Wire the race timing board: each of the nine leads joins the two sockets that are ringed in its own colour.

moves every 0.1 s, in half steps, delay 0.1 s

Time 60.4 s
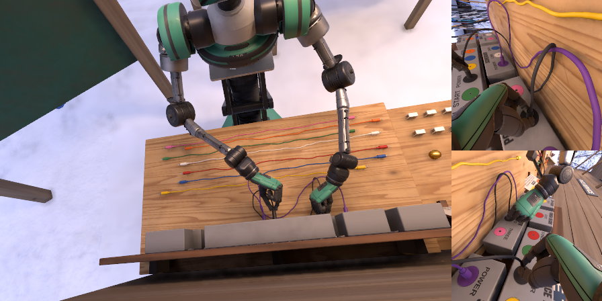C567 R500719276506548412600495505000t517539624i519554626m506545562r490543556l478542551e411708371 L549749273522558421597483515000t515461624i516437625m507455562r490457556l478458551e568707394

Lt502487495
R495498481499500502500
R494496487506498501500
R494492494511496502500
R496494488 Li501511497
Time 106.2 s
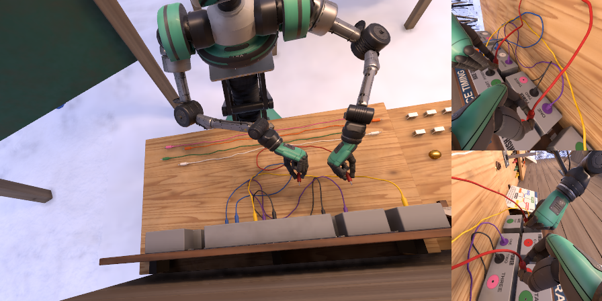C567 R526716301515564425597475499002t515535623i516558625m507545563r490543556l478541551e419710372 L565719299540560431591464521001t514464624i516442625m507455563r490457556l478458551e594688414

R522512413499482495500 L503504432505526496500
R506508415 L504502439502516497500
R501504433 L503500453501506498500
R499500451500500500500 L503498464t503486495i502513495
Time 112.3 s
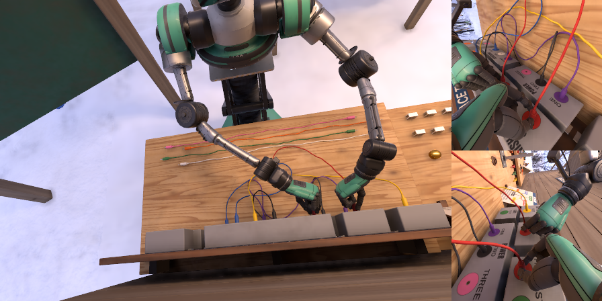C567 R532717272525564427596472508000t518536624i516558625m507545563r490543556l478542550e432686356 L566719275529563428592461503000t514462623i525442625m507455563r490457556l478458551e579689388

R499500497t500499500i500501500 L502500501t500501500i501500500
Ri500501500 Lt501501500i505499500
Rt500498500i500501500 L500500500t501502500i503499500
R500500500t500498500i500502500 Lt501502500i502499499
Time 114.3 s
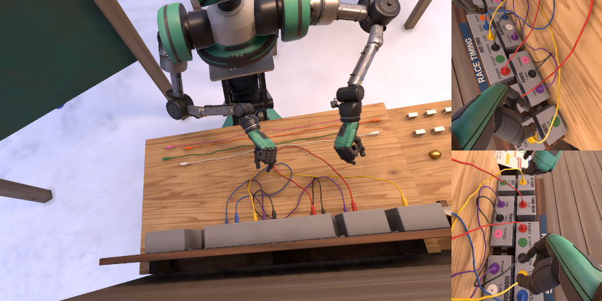C567 R490716312477557421584470454014t515527625i515567625m506543574r490540566l479539559e406720388 L575716317561553441576481562013t515473624i515433625m506457574r490459566l479461560e601676433

R394522525499540509500 L542522546491464504500
R395522524504540509500 L542524546492464505500
R396522522507538509500 L542524543494464506500
R396524522511538509500 L540526542495464504500
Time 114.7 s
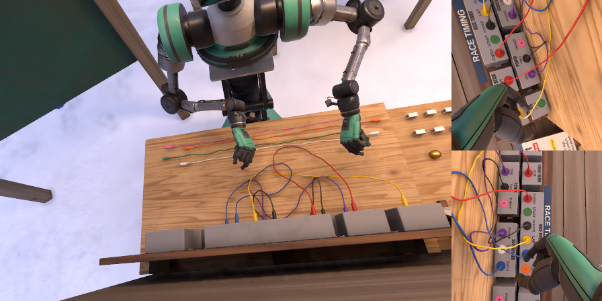C567 R468720318455556430570474433014t515527625i515567625m506543574r490540566l479539559e397722397 L584721327572552455559488580013t515473624i515433625m506457574r490459566l479461560e595687444

R394526521514538508500 L541526541495466504500
R393526520515538506500e469494525 L541526541497466505500
R393526520516536508500e465492523 L541526541497464505500
R394528521518536506500e467490524 L541528541499464506500
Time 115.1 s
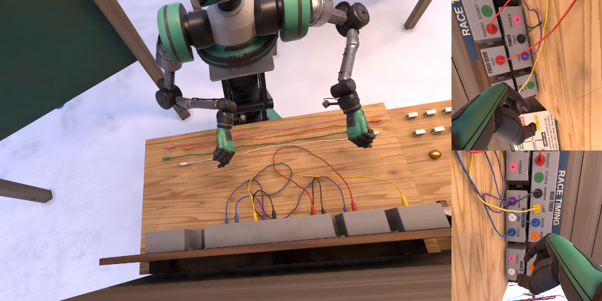C567 R445725323437559450551482416014t515527625i515567625m506543574r490540566l479539559e391721404 L593726336579554472538492592013t515473624i515433625m506457574r490459566l479461560e588697452

R395532519519534504500 L543532542499466506500
R395534519517534503500 L543536542498466508500
R397540520515532502500 L541540541496466507500
R403546519511530502500 L540548538496466507500
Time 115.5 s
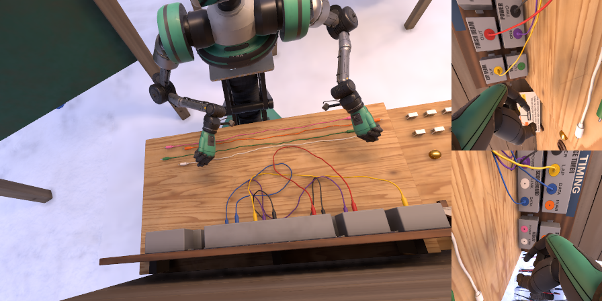C567 R423732328426562473529494405014t515527625i515567625m506543574r490540566l479539559e383719409 L602733346581558491514496599013t515473624i515433625m506457574r490459566l479461560e581703456

R411554517508528502500 L536554533496468507500
R430560512506522501500 L530556527497472505500
R451560508503514502500 L523554521496480502500
R468552507502508501500 L516544516497488501500
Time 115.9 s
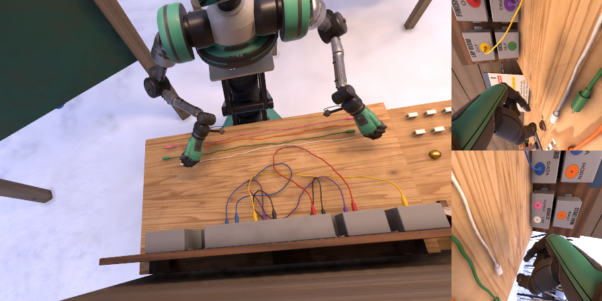C567 R406743332423562490512499401014t515527625i515567625m506543574r490540566l479539559e377716417 L609744353579561506493499600013t515473624i515433625m506457574r490459566l479461560e574709458

R478540506 L513532513
R488524504e491494504 L508518507
L502508504
hold
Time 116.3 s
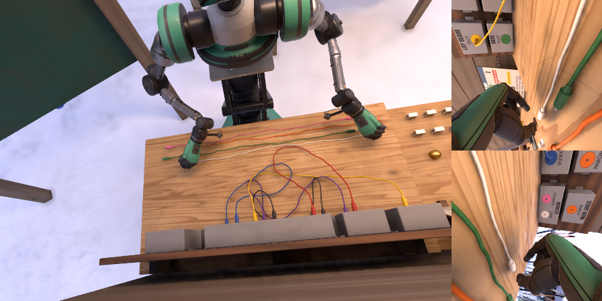C567 R402750333422562492510500400014t515527625i515567625m506543574r490540566l479539559e375715419 L611750356579561508490500599013t515473624i515433625m506457574r490459566l479461560e570711459

hold
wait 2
R497508501502500501500t500503500i500498500 L499508502
R496518502t501507498i501494498m500500499r500500499l500500499 L497516501t500495499i500505499m500500499r500500499l500500499
R498524503501498503500t500502500i500498500m500500501r500499500l501500500 L496522502502502501500t500499500i499502500m500499500r500501500l500501500
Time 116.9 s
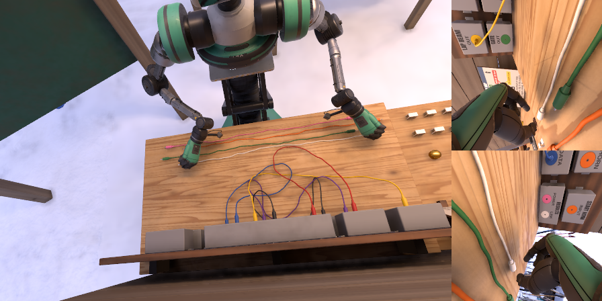C567 R402751333422562492510500400013t515527625i515567625m506543574r490540566l479539559e375715419 L611750356579561508490500599013t515473624i515433625m506457574r490459566l479461560e570711459

R498522503r500500501 L497522501t500496499i500504499m500500499
R499518502m500500501r500500501l500500501 L499520502t501491498i501509498m500500498r500500498l500500498
R500516500t500502500i500498500 L500516500t500498501i500503501m500500501r500499500l500499500
R500510500t500506500i500495500 L500510500t500500501i500501501r500500501l500500501
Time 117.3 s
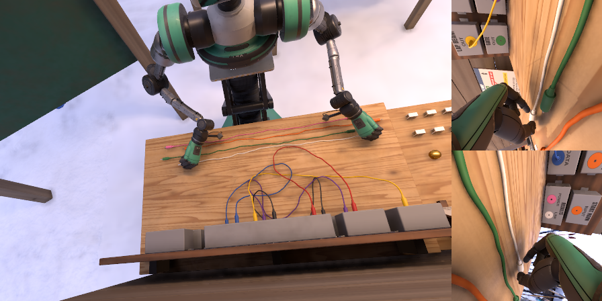C567 R402755334421561492511500401010t515529625i515565625m506543575r490540566l479539560e375715420 L611755356578562508491499600006t515468623i516438624m506457573r490460566l479461559e569712459

R500504500i500495500 L500506500i500499500r500500501
Rt499505500i500495500 Lt501491498i501509497m500500498r500500498l501500499
Rt500505500i501494500 Lt502485495i503515495m500500497r500500497l501500497
Rt501505498i501495498m500500499r500500499l501500499 Lt502484495i503516495m500500497r500500497
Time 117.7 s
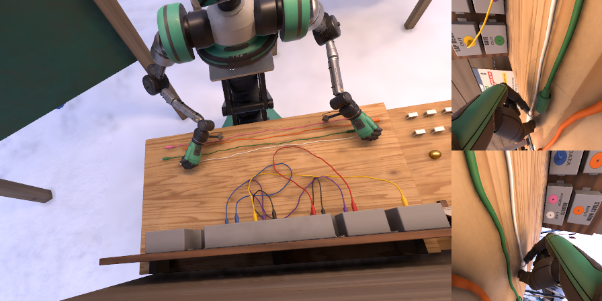C567 R402757334421561492511500401003t515534625i515561626m506543575r490540566l478539560e376715420 L611756356579561508491499600004t515467624i516440625m506456574r490460566l478461560e569713459

Rt502511496i502489496m500500497r500500497l501500498 Lm500500497r500500497l501500497
Rt502517493i503484493l501500497 Lm500500497r500500497
R500498500i503484494m500500497r500500497 L500500500m500500497r500500497l501499498
R500488500t502517494i503483494m500500497r500500497l501500497 L499492502i502515494m500500497r500500497l500500498
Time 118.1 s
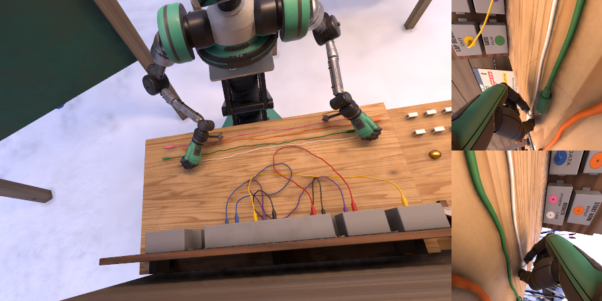C567 R402757334421561492511500401001t515536624i516559625m507544572r490540564l479539558e376715420 L611756356579561508491500600001t515465624i516441625m507456570r490460562l479461556e569713459

R500476500m500500497r500500497 L499480502
R504464500m500500497r500500497l500500498 L497464501t501488496i501512495m500500497r500499497l500500498
R506460501m500500497r500500497l500500498 L494458499t501493498i501507498m500500497l500499498e513488501
R511460502 L489458498t501495499i501505499m500500497e513490501
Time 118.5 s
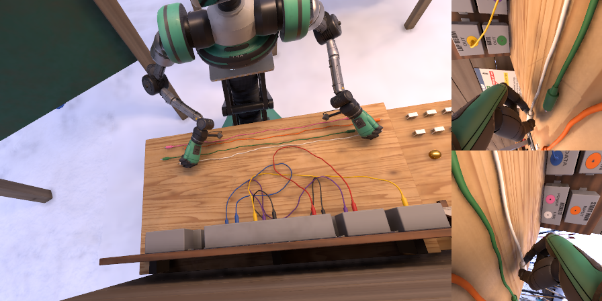C567 R402753334421561492511500401000t515536624i517559626m507544569r490540561l479539555e375715420 L611752356578562508491499600002t515465624i516442625m507456567r490460559l479461553e569712460

R513464501m500500497r500501497l500501498 L488464500i501506498m500499498r499499499l500499499
R509478501 L491478499l500499499
Rm500500497l500501498 Lt501493498i501507498r500498499
R500500500
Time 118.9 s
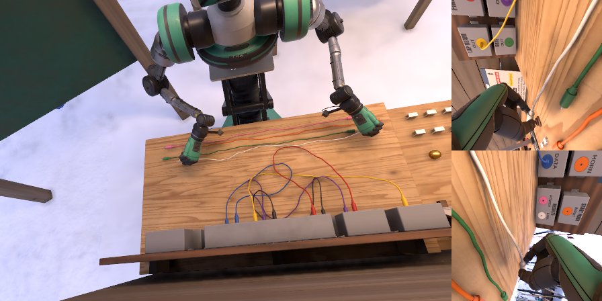C567 R404746334421561492511500401000t515536624i517559626m507544565r491541558l479540553e376715419 L608745356578562508491499600003t515466624i516442625m507455564r490459557l478459552e571710460

Rm500501498r499501499l500501499
hold
hold
R498494485502490501500t503517494r500502499l500501499 L480484490499506502500
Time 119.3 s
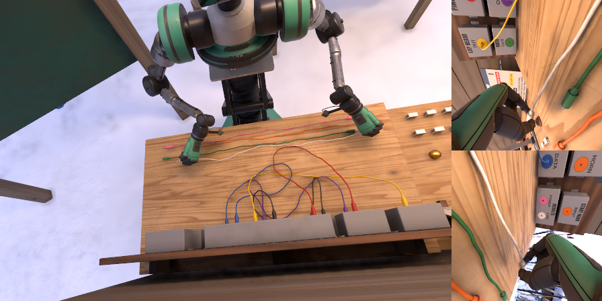C567 R404746334421561492511500401001t515536624i517559626m507545563r490541556l478541551e376715418 L608745356578562508491499600003t515466624i516441625m507455564r490457556l478459551e571710460

R497490470505482503500 L458466477499512502500
R493488461507476504500 L437450465500518500500
R494490459509474505500 L424446459500522500500
R491492460510472503500 L412450457499528502500
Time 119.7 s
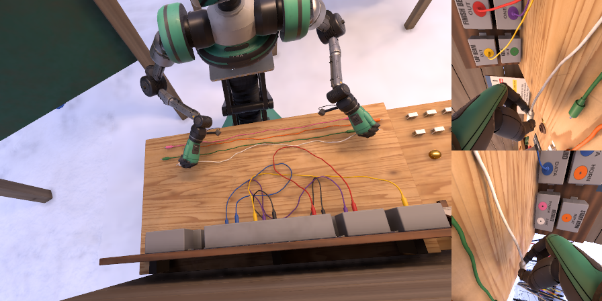C567 R404744330421560487519503402001t516536624i517559626m507545563r490543556l478542550e373713416 L603741352578562503496500600003t515466624i516441625m507455564r490457556l478459551e573710458

R492492463510472503500 L406458455499530502500e520498463
R491494464510472503500 L401466455499530502500t500492498i501508498
R490494466511472504500 L398470456499530502500
R490496466511472504500 L396476456501532503500t500493498l500499500
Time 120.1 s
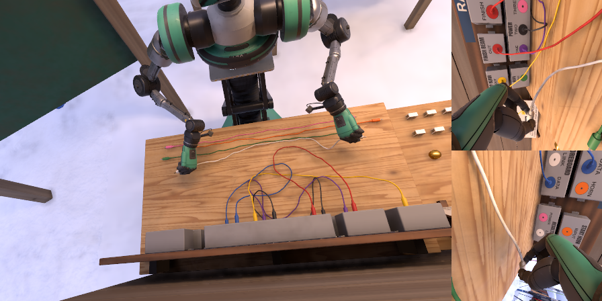C567 R402743320424559474540511409001t516536624i517559626m507545563r490543556l478542550e368708413 L582731342577563486518500598003t515466624i516441625m507455564r490457556l478459551e576711450

R490496466510472503500 L396480456501534503500t501492498i502509497m500500499
R489498468510472503500 L395482461499534502500t501490497i502511496
R489496468509474505500 L394484463498534503500t501488496i502513495
R489498468509474505500 L393484464500534504500t501486496i502514495
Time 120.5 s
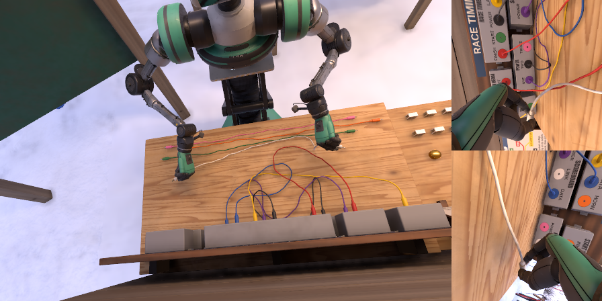C567 R400742314427559465554518418001t516536624i517559626m507545563r490543556l478542550e363701410 L563727333572563472537500593003t515466624i516442625m507455563r490457556l478458551e575714440

R489498468509472505500 L393486464501536503500t501484495i502515494
R489498468508472507500 L392486466499536502500t502483494
R491498469506472506500 L392488466498536503500
R491502469506470506500t503516494 L392488466500536504500t502484494
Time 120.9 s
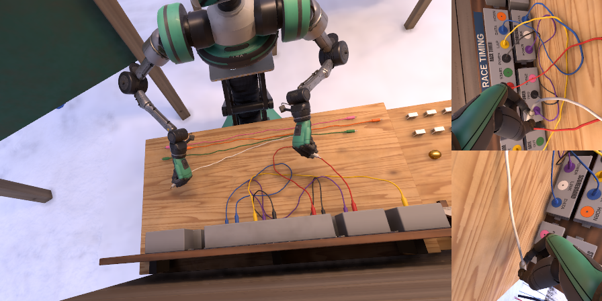C567 R398741306433558455568525431001t516536624i517559626m507545563r490543556l478542550e359696407 L541724325562564455558500581002t515465624i516442625m507455563r490457556l478458551e571717428

R491502469506470506500 L394488463501536503500
R492502467504472505500 L393490461499536502500
R492502467502472504500 L394494460498536503500
R491504469502470504500 L395496458500536504500
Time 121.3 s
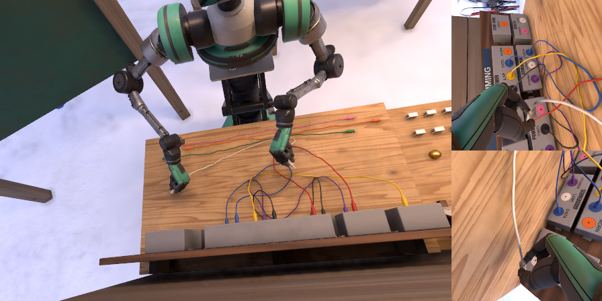C567 R397742298441557442580532450001t517536624i517559626m507545563r490543556l478542550e357691404 L515722316547565440578501562002t515465624i516442625m507455563r490457556l478458551e565719415

R493502468502470504500 L397498455500534504500
R494504466501470503500 L398504453501534503500
R494508466501470503500 L399510451501534503500
R496510467501470503500 L404518447498532503500
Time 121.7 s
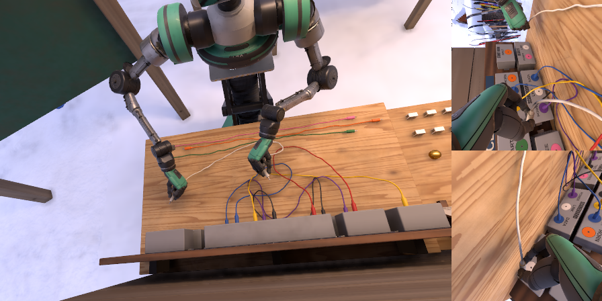C567 R396742291453556432588534468001t517536624i517559626m507545563r490543556l478542550e356687401 L493722307530566431591503542002t515465624i516442625m507455563r490457556l478458551e557719402

R497510466501470503500 L410528444498530503500
R498510464502470504500 L431550440500528504500
R499510462502470504500 L452570436500528504500
R501510459503470502500 L481586435501524503500
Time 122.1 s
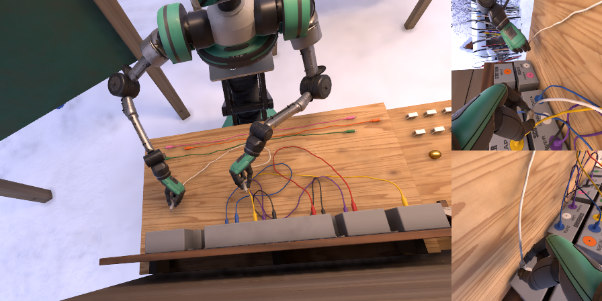C567 R395744283467556424592537487001t517536624i517559626m507545563r490543556l478542550e358686396 L474728296514566426598504522002t515465624i516442625m507455563r490457556l478458551e548715391

R502508457503472502500 L501586436501520503500
R505504456502478504500 L510572436
R504502458501486503500 L509552438
R504500465 L507530446499500502500
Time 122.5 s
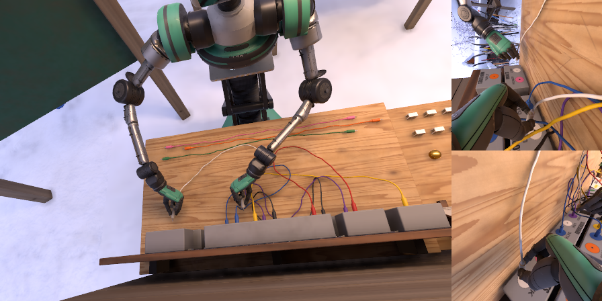C567 R396746276480557420592538504001t517536624i517559626m507545563r490543556l478542550e363689388 L471743284503566425600504508002t515465624i516442625m507455563r490457556l478458551e546710383

R502500473 L507512457t502486496i503514495
R502498485500500500500 L505500475t501491497i501509497r499500499
Lt501493498i501507498
L500500500
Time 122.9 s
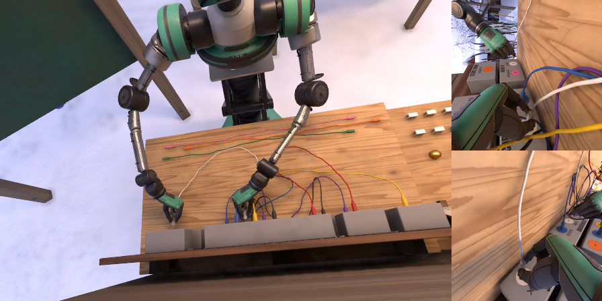C567 R397746268483557419592539508001t517536624i517559626m507545563r490543556l478542550e368691384 L472749274502566425600505508002t515466624i516442625m507455563r490457556l478458551e542706378

L500500500r500500501
Lm500500501
hold
R499500497502498501500 L501500498
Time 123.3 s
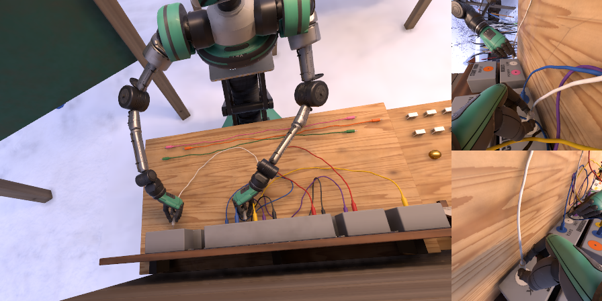C567 R397746269483557419592539507001t517536624i517559626m507545563r490543556l478542550e368691384 L472749274502566425600505508003t515466624i516442625m507455563r490457557l478458551e542705378

R498500487502492501500 L500502496502500501500
R498500480503488499500 L498502492
R500500484 L499502490503500499500
R501500491 L501500491
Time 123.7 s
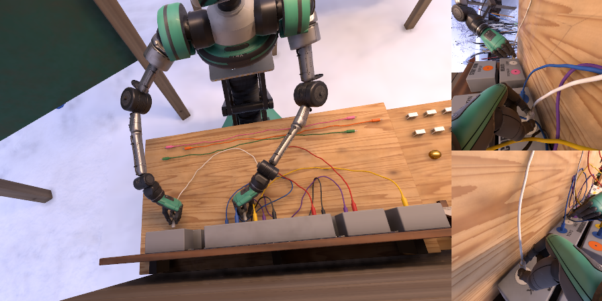C567 R397747266487558419591539513001t517536624i517559626m507545563r490543556l478542550e370691381 L472749273502567426600506508003t515466624i516442625m507455564r490457557l478458551e541705377

R501500494 L501498494
R500500496 L500498496
R501498494 L500498493
R501498494 L501500491
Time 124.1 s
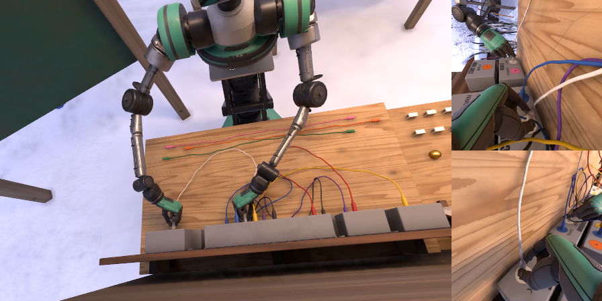C567 R397747265487558419591539513001t517536624i517559626m507545563r490543556l478542550e372691379 L472749271502567426600505508003t515466624i516442625m507455564r490457557l478458551e540704376

R501500491 L501500491
R500500493 L501498494
L501498494t501490497i502509497
Lt501489497i502511496r500500499
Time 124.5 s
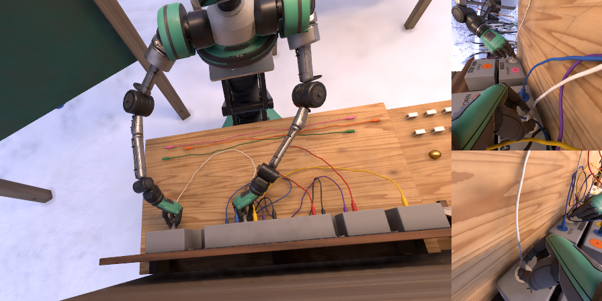C567 R397747263487558419591539513001t517536624i517559626m507545563r490543556l478542550e373692378 L472749270502567426600505508003t515466624i516442625m507455564r490457557l478458551e539703375

Lt501487496i502513495m500500499
Lt501485495i502514495
R500500496499502502500t503522491i503476488r500500501l500500501 Lt502477492i504521491m499500500
R502500492497504501500t505534483i506465480 L503500490t503466484i506532483m500500501r500500501
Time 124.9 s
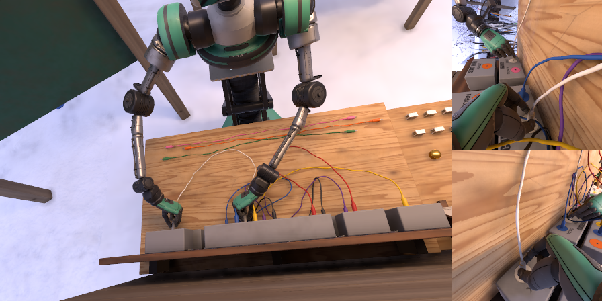C567 R397747263487558419591539513001t517536624i517559626m507545563r490543556l478542550e373692378 L472749270502567426600505508002t516466624i516442625m507455563r490457556l478458551e539703375

R503500488497506501500t505535482i506464479 L505500484500502500500t504463481i507535480
R501500479 L506500478r500499500
R498498476t504536481r500500499 L508502475i507535480m500500499r500500499
R497498477 L508502475t504464481
